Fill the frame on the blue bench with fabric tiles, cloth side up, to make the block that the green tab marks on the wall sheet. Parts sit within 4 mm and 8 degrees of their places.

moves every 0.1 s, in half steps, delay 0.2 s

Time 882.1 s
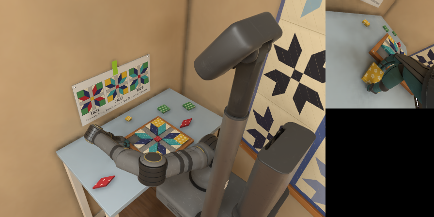C538 R454714442501600500574500568053t513506605i518571605m503572605e495655372

Ri500494500
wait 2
R500488503e501502498
R502476504e501498498
R511460515500498500500
R522450532503498497500
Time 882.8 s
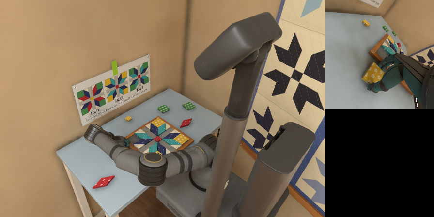C538 R454713442501600500574500568052t512507605i518571605m503572606e495655372

R541458557505498494500t501508499m500497499
R553476576508498491500
R555494577508496491500
R549502566508496494500
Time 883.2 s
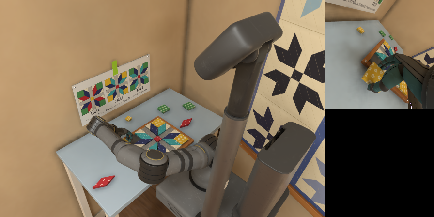C538 R459706448503600502573497568052t513507605i518571605m503571605e496653372

R534506546
R522506530504498498500
R511506515
R505502507501500498500
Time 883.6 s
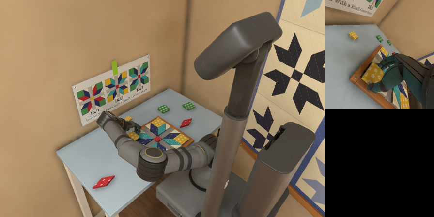C538 R467706459506600506571492570052t513507604i518571605m503571605e495652374

hold
hold
hold
hold
hold
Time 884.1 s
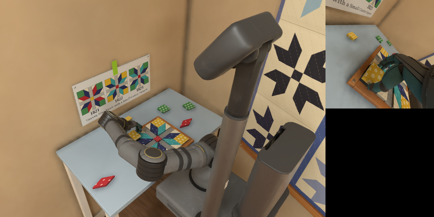C538 R467707460507600507571490570052t513507604i518571605m503571605e494653375

hold
R502502501
R500504500
R500506500
R499506502
R500508503
hold
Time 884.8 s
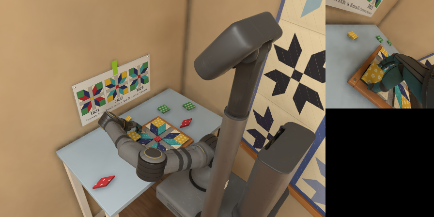C538 R467708460507600507571490570052t513507604i518571605m503571605e494653375

R502506501
R506506500
R506506500
R506506500
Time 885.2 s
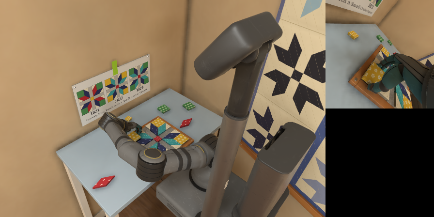C538 R467709460507600507571490570052t513507604i518571605m503571605e494654375

R504504501
R505504504
Re498510499
R505502504
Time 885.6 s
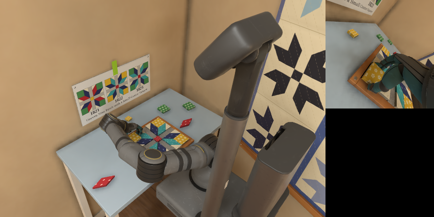C538 R468710460507600507571490570052t513507604i518571605m503571605e494654374

R503502503t500504500i500497500m500499500
Rt500499500i500499500m500499500
Ri500501500m500501500
Rt500499500i500502500m500502500
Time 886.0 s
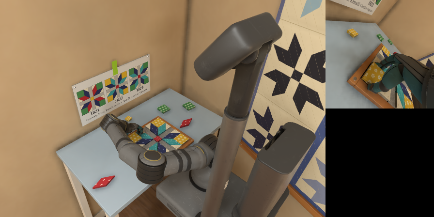C538 R469710460507600507571490570052t513506604i518571605m503571605e494655374

Rt500498500i500503500m500503500
Rt500497500i500503500m500503500
Rt500497500i500504500m500503500
hold
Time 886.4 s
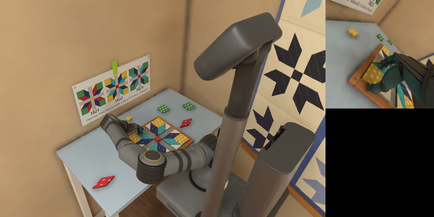C538 R469711460507600507571490570057t513504604i518573605m503574605e494655374

hold
Rm500501500
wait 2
R500490503
R502478501t500498500i500502500m500503500
R511458494500506500500t500492500i500508500m500508500
R522444484499514502500t500489499i499508500m500511500
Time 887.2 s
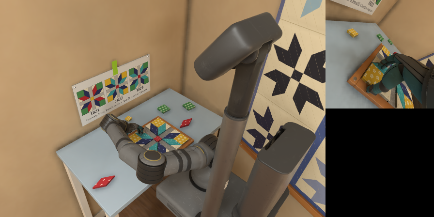C538 R469710460507600507571490570062t513502604i518576605m503576605e494655374

R536440471497524503500i499506500
R548446460496534505500i500504499
R553456454495538506500
R558462452495540506500
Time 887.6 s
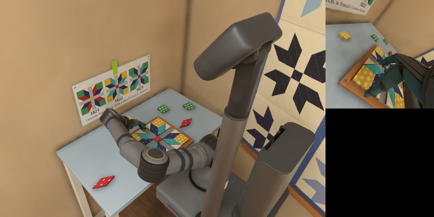C538 R472701457506600506576491564081t513492604i518585605m503586605e496651372

R556464454495540506500
R555466455496538505500
R547470461496534505500i500504499
R538476469497528503500
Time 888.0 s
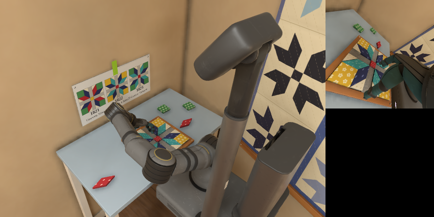C538 R481694448503600502589497545081t513491603i518584606m503588605e501646368

R527482478497520503500
R517490486499512502500
hold
R504498498498502499500
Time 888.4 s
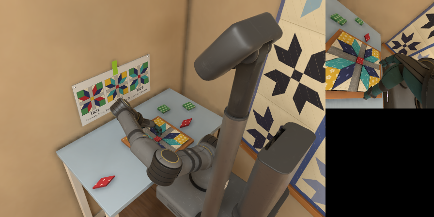C538 R488689442500600500596500528081t512491603i518587605m503588605e505644365

hold
hold
R500500503
hold
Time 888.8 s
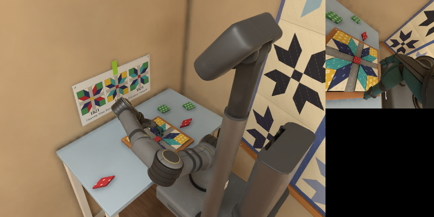C538 R489689441500600500597500525081t512491603i518588605m503588605e505644365

hold
hold
hold
hold
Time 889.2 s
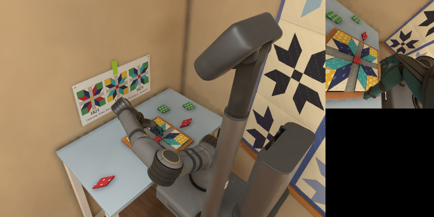C538 R489689441500600500597500525081t512491603i518588605m503588605e505644365

hold
hold
hold
hold
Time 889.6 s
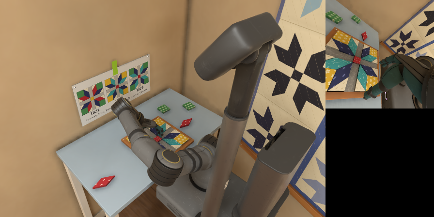C538 R489689441500600500597500525081t512491603i518588605m503588605e505644365

done
